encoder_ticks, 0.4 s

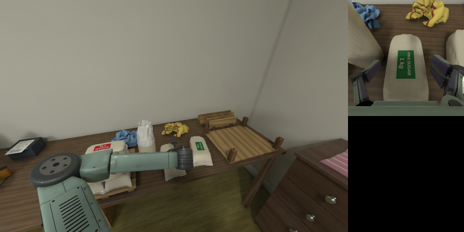R joints -34 97 97 133 137 86 -99, 706 -202 72, 74 -7 -67, -9 -100 0, 113. Torso joints 597. Base. Camera 240 -33 593, 81 -32 -48, -37 -93 0
1663,3156,3148,3562,3609,3026,917,113,597,0,0,2048

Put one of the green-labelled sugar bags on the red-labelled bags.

1675,3120,3207,3525,3672,3002,909,113,597,0,0,2048
